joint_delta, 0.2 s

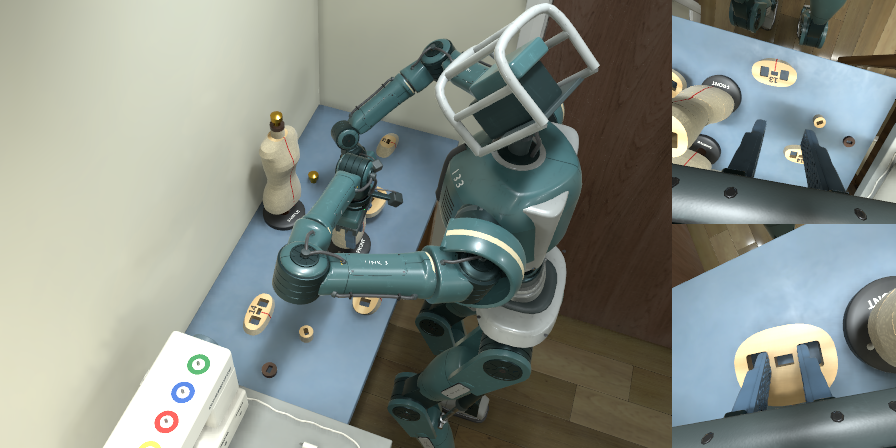R joints 70 44 -106 86 97 -74 51, 374 -235 53, -40 9 -91, 20 98 0, 29. L joints 105 32 -102 127 -81 78 -87, 318 76 289, -1 -3 -100, -1 100 -3, 39. Torso joints 427. Base. Camera 14 1032 1567, 21 -59 -78, -94 -34 0

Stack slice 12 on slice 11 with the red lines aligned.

R549523521512528441484471 L486544524469545482477500 B500500500
